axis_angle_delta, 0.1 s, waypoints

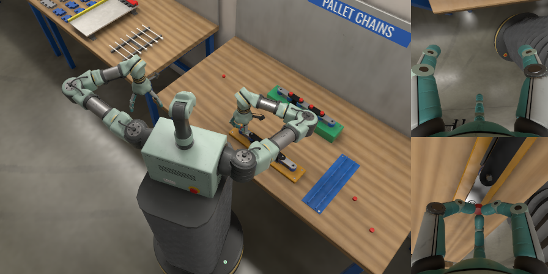R 402 -117 898, 0 1 -100, -91 41 0, 13, tips 0 -17 132, 10 6 131, -13 7 132. L 331 361 1009, 0 0 -100, 0 -100 0, 142, tips 0 82 147, 71 -41 147, -71 -41 147. Base. Camera -574 -346 2294, 51 23 -83, 35 -94 -4

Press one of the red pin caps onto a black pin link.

right position: -1.1 -5.2 0.8; rotation: -0.98 0.21 -0.04 0.7; gripper: 0.0; thumb: 0.0 1.4 -1.1; index: -1.7 -1.0 -1.4; middle: 1.8 -1.0 -1.6
left position: 0.0 0.0 0.0
base: 0.0 0.0 0.0
